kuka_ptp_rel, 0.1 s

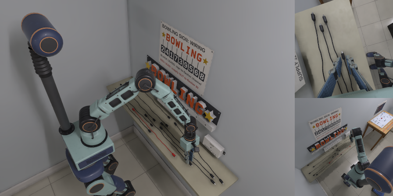R joints 21 48 -17 96 8 32 52, 464 -342 37, -1 -18 -98, -100 2 0, 19. Torso joints 376. Base. Camera -145 -784 1205, 41 60 -68, 83 -56 1

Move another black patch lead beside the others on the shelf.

PTP_REL {A1 0.24, A2 0.41, A3 0.11, A4 -0.17, A5 0.08, A6 -0.28, A7 -0.15}
